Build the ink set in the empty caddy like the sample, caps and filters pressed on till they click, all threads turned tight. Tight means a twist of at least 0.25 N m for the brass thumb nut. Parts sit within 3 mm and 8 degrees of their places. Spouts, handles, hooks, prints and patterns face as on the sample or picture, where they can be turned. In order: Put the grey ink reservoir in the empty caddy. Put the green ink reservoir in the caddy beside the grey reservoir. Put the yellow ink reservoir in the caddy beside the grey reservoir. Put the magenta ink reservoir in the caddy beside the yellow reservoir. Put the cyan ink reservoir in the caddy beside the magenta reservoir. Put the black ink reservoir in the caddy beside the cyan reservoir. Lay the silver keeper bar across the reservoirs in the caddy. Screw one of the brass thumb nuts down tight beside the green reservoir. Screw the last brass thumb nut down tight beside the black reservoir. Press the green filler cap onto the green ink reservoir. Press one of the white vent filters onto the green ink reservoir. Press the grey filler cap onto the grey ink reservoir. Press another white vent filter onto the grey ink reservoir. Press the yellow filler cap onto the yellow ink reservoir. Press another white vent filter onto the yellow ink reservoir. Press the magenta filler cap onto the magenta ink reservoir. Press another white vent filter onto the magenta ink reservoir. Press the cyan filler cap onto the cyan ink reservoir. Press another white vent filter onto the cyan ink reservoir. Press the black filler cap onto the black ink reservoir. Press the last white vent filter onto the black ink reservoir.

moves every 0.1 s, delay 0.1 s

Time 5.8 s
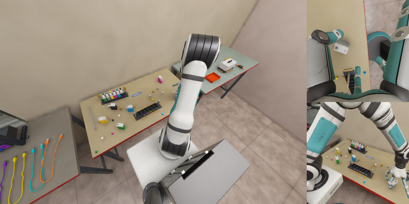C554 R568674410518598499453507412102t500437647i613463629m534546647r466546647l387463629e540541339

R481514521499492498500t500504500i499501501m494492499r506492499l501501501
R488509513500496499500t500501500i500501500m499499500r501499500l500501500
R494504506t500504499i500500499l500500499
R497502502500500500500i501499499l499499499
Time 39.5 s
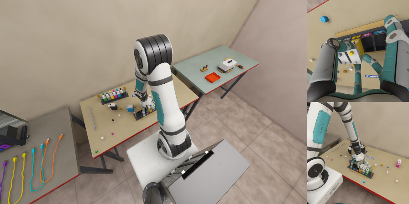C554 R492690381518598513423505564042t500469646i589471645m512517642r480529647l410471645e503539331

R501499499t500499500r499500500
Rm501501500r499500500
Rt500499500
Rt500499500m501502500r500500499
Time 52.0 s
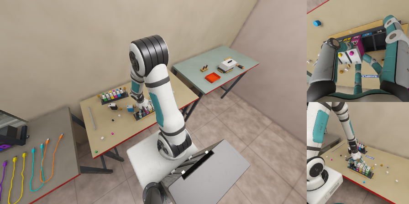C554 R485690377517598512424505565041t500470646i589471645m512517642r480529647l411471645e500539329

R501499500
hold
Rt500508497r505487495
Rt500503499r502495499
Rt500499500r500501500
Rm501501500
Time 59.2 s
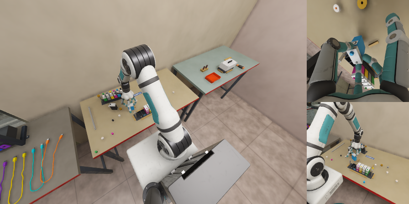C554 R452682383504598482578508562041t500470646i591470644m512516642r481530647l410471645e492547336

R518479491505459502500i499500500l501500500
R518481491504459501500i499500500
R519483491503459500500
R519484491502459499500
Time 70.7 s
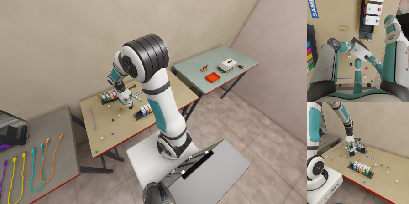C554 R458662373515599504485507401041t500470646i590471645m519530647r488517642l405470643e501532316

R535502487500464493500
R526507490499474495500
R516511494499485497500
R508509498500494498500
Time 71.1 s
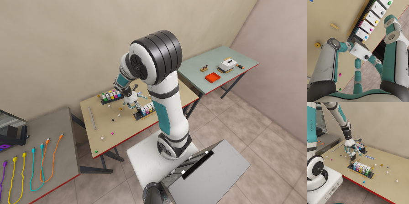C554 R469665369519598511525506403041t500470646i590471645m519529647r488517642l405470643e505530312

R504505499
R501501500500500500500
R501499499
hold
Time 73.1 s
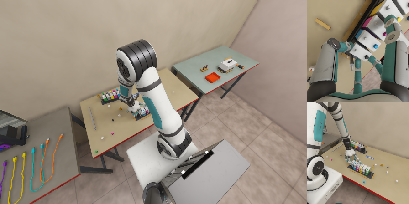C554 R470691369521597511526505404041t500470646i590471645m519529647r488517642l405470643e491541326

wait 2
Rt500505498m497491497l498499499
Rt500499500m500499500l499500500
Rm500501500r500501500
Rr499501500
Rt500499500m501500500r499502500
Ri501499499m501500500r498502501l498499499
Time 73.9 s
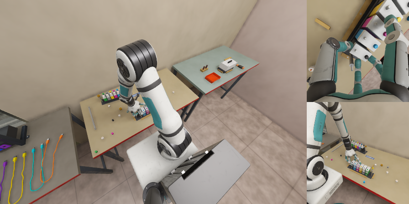C554 R470691369521597511526505404044t500468646i590471645m519531647r488517642l406470644e491541326

Rt500494500i505498497m504503500r495507502l495498497
Rt500491500i513496492m507506499r491512503l490496493
Rt500489500i515495491m508508499r489515503l487495490
Rt500491501i514495490r490514503
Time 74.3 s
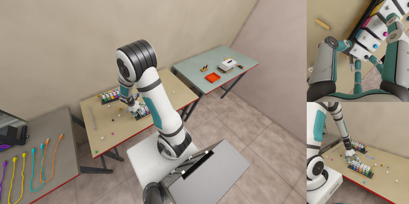C554 R470691369521597511526505404059t500461646i598468641m524535647r482526644l400468640e491541326

Rt500494500i511496491m503503500l495498496
Rt500497500i505499496m500500501r496505501l496499496
Rm500499500r498503500l496499496
Ri504499497
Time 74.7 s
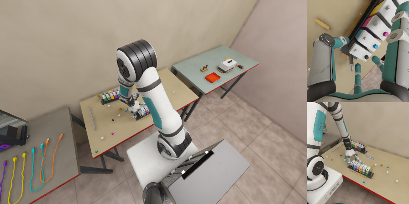C554 R470691369521597511526505404077t500453646i608465634m528539646r474536647l393465634e491541326

Ri504499496l493498493
Ri503499497
Ri503499497
Ri504498496l496499496
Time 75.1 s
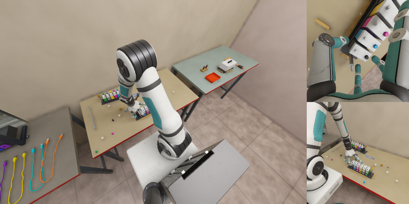C554 R470691369521597511526505404078t500453646i610465632m528538646r473538646l391465633e491541326

Rl496499496
Ri502499498
R501498500
R501496500
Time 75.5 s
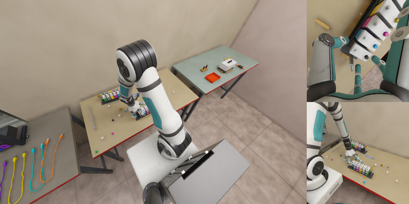C554 R470690369521597511526505404078t500453646i613463629m528538646r473538646l391465632e491541326

R501492500
R502486500
R502479500
R501475500
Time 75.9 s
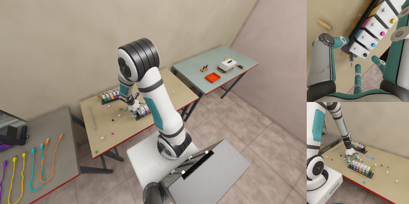C554 R470686369521597511526505404078t500453646i613463629m528538646r473538646l391465632e493539324

R501475499
R501477500
R501483500
R501489500
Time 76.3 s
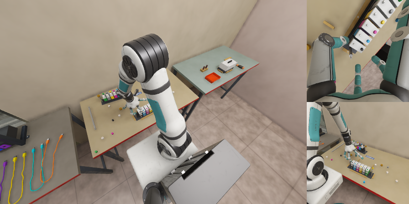C554 R469676369521597511526505404078t500453646i613463629m528538646r473538646l391465632e499534317

R501494500
hold
hold
hold
Rt500498501m501502501r498502501
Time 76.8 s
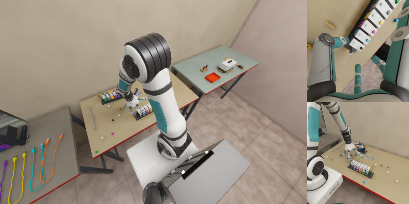C554 R469674369521597511526505404078t500453646i613463629m528538646r473538646l391465632e500533317

Rt500487503m507510503r492510503
Rt500474503m514520503r484522503
Rt500464500m521529500r481526501l498499498
Rt500473498r482525497
Rt500483497m512516497
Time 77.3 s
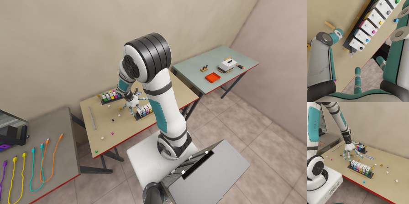C554 R469674369521597511526505404138t500422649i613463629m545562650r455561650l391465633e500533317

Rt500491498l496498496
hold
Rt500499499
R501499499t500510500m498498500r502497500
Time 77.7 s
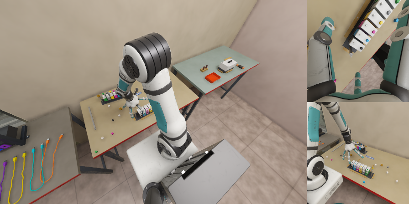C554 R469674369521597511526505404158t500409647i613463629m553572647r447572647l390464632e500533317

R499499499t500513500m496495500r504494500
R493499498t500512500m494493500r506492500
R485500496500501501500t500508499m494492499r506492499
R473501494500504502500t500506499m494492499r506492499
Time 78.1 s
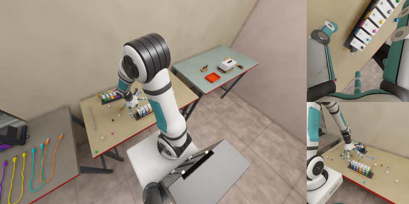C554 R468674369521597511526505404146t500422647i613463629m549567647r452566647l389464631e499533317

R459502492501508502500t500504500m494492500r506492500
R450503490502512503500t500504500m494492500r506492500
R447505489502516505500t500505500m494491500r507491500
R448506488501519506500t500507500m494491500r507491500
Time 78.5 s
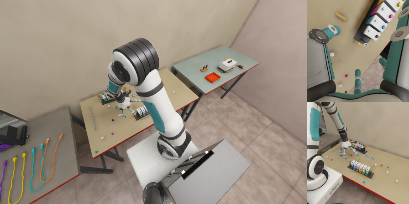C554 R448676365519598510512508401123t500429647i613463629m540556647r460555647l389464631e488539317

R448507489501521506500t500508500m494491500r507490500
R448507490501522506500t500508500m493491500r507490500
R449508489501523506500t500507500m493491500r507490500
R449509489501524506500t500507500m493490500r507491500
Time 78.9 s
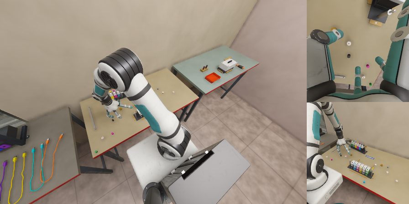C554 R428679360514599507484510402101t500437646i613463629m534547647r467545646l389464631e480544318

R449510490501525507500t500508500m493490498r507491496
R449510490500525507500t500509500m493490494r507490492
R450510490500525506500t500510500m493491490r506491490l498500498
R450511490499524505500t500510499m494491488r506492490
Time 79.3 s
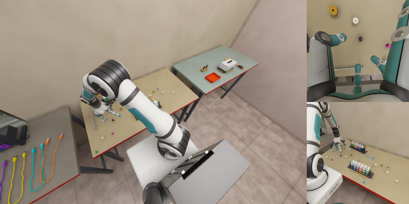C554 R405684355508600504448508415075t500447646i613463629m525535645r476533643l389464631e469554318

R449512489499523505500t500511494m497497494r503496494
R452512490499520505500t500511491m498497496r503497497
R456512491499516504500t500511488m498497498
R465510493499512503500t500506493m498497498r501498499
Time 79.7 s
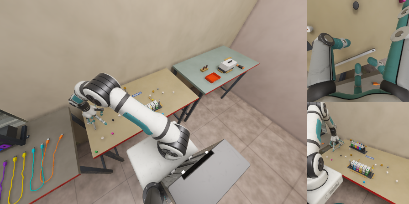C554 R383689351503600501422503437054t500461641i613463629m519527634r481526634l390464632e458567318

R476507495500506502500t500503496
R487503497500502502500t500502498
R494501498500501501500t500503499
R498500499t500501501i499500501m499498499r501498499l498499498
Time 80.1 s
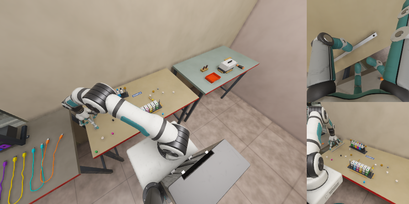C554 R370693348500600500415500447045t500468633i613463629m518524633r482524633l390464632e452577317

Rt500499501m500499500r501500500l497499497
Rt500499500m499499500r501499500
Rt500503497i498501502m498498498r502498498l499500499
Rt500500499i500500499m500501500r499500500l497499497
Rt500501500i501500499
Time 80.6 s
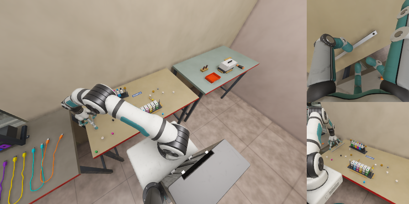C554 R370693348500600500415500447041t500470632i612464630m516523632r484523632l390465632e452578317

Rm500500501r500500501
R501499501t500504500m498497501r503497501
R500499503t500507500
R497501508m497496500r503496500
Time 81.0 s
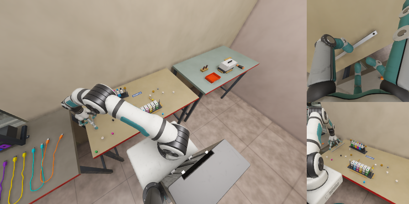C554 R370693348500600500415500447041t500470633i613463629m516523632r484523633l389464631e452578317

R493505513t500505500m497496500r503496500
R488513520t500500499i499500501m499499499r501498499l498499498
R485520525t500503498i497501503m498497498r502496498l500500499
R487526524t500502500i499500500m499499500r500499500l498499498
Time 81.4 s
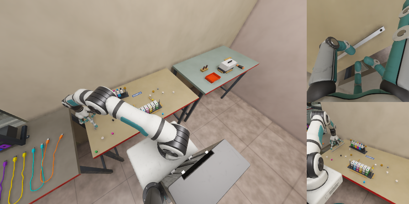C554 R366696354500600500415500447030t500477632i613463629m513519633r487518633l389464631e450586320

R491528518t500502499i499500501m498498499r502498499l499499499
R495523509t500505497i497501503m497496497r503496497l501500500
R499516502t500500501i501500499m500500501r500501501l498499497
R501508500i501500499
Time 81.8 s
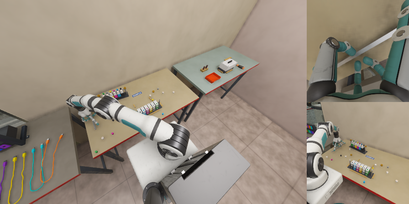C554 R361708361501600500415501447024t500480631i612463630m511516631r489516631l390464632e448605323

R502504499l496499497
Ri504499496l499500499
Rl499500500
hold
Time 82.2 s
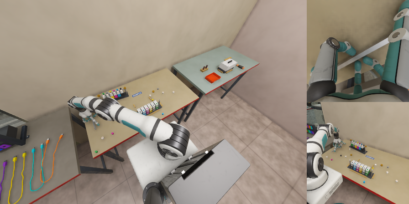C554 R361711362500600500415500447026t500479633i610464632m512517632r488517632l386463628e447608324

Rl498499498
Rt500502500i502499498m500499500r501499500l499500499
Rt500505500m498496500r503496500l499500499
hold
R502499500t500505500m497496500r503496500
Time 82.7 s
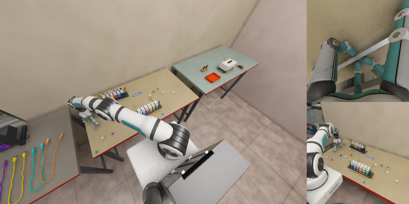C554 R361711361500600500415500447023t500481633i611464631m512516632r489516632l388464630e447608324

Rt500505500m497496500r503496500
Rt500505500m497496500r503496500
Rt500501500m497496500r503496500
Rt500502498m499499498r501498498l501500501
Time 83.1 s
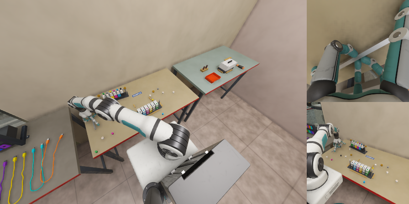C554 R361710362500600500415500447012t500486633i611464631m509512633r492512633l387463629e447608324

Rt500506494i499500501m497496495r502496495l504501504
Rt500510492i496501503m496494493r504494493l506502505
Ri493502505m496493494r504493494l506502506
Ri494502505l506502505
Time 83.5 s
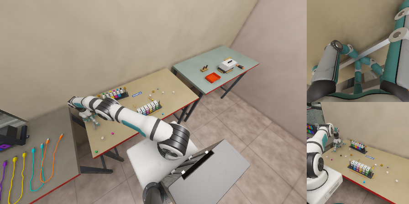C554 R361711362500600500415500447011t500487632i609464633m507511632r493511632l391465633e447608324

Ri494502505l506502505
Ri494502505r504492494l506502505
Rl506502505
hold
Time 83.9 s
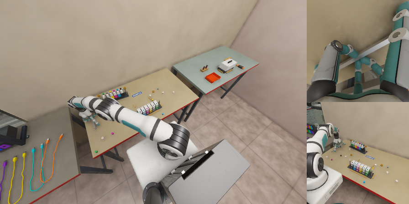C554 R361710362500600500415501447011t500487632i607465635m507512632r493512632l393465635e447608324

Ri494502505l507502505
hold
R501498499
R501495499
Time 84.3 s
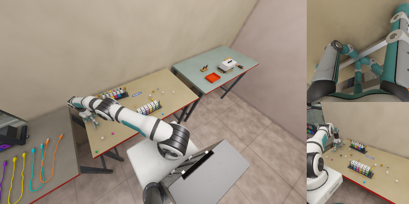C554 R361710362501600500415501447011t500487632i604466637m507512632r493512632l395466636e447608324

R502487499m497492494r503492494l506502504
R504479500i497501502l506502504
R516474502500505501500l506502504
R529473504500510501500
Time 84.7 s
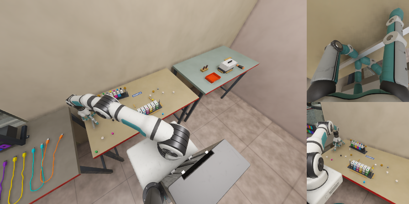C554 R362704362500600500415500447011t500487632i598468641m507511632r493511632l402468641e448603323

R540474505500513500500
R548477506500516500500
R554480507500518500500
R556482507499519499500
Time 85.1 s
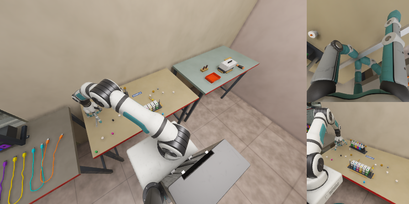C554 R380694365499600501406499467011t500487632i596468642m507511632r493511632l405469643e455578325

R556484507499519499500
R556485507500519499500
R556485507500519499500
R556486507500519499500
